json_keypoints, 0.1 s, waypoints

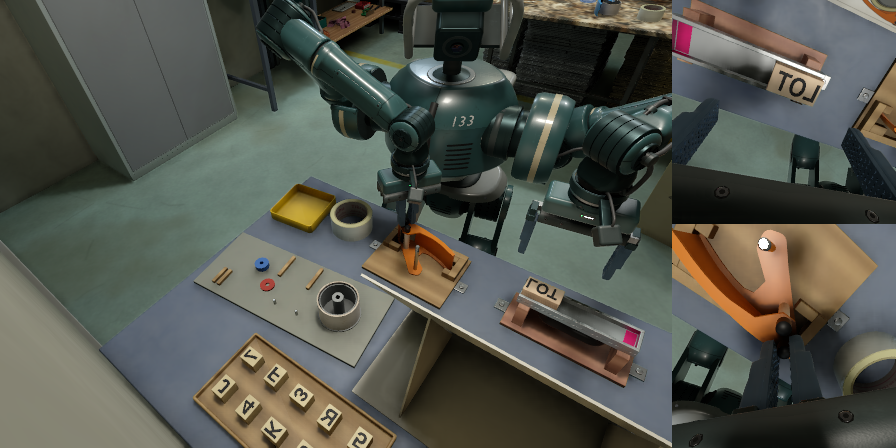R 298 19 930, -1 0 -100, 67 -74 0, 11. L 352 301 1009, 0 0 -100, 0 -100 0, 110. Base. Camera 869 228 1513, -59 -40 -70, -49 87 -7
{"right": {"points": [298.9, 19.3, 1050.5, 287.7, 31.1, 930.6, 308.8, 7.8, 930.4]}, "left": {"points": [352.4, 301.1, 1129.1, 352.5, 236.1, 1009.1, 352.4, 366.1, 1009.2]}, "base": [0.0, 0.0, 0.000]}

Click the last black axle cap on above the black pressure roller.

{"right": {"points": [298.9, 19.2, 1051.3, 291.5, 27.0, 931.3, 305.2, 11.8, 931.3]}, "left": {"points": [352.4, 301.0, 1129.1, 352.5, 236.1, 1009.0, 352.4, 366.1, 1009.1]}, "base": [0.7, 0.0, 0.000]}
